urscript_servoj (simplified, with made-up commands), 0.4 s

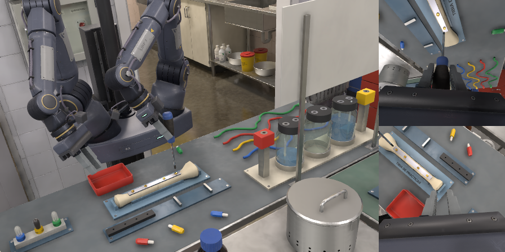R joints -50 18 -79 124 46 42 74, 400 -254 155, 36 35 -87, 70 -71 1, 20. L joints -48 44 2 91 -44 79 130, 419 -17 193, 26 45 -86, -87 49 0, 31. Torso joints 538. Base. Camera 1340 -429 741, -78 41 -47, 51 86 -9
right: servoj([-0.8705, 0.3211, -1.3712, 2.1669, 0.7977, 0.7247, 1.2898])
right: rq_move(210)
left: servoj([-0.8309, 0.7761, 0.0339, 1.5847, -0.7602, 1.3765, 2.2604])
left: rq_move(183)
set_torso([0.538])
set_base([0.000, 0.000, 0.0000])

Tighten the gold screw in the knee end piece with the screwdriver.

right: servoj([-0.8667, 0.3217, -1.3685, 2.1671, 0.7995, 0.7250, 1.2874])
left: servoj([-0.8303, 0.7783, 0.0349, 1.5884, -0.7624, 1.3703, 2.2653])
left: rq_move(255)
set_base([0.000, 0.000, 0.0001])
